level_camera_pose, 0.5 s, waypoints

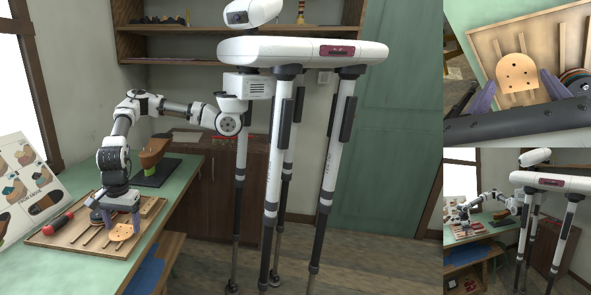R -289 485 614, 0 100 1, -99 0 17, 80. Base. Camera 521, 1 35 94, 100 -2 0
R428621404500600501401500517080 B500500500

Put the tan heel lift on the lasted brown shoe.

R428624403500600501402500518065
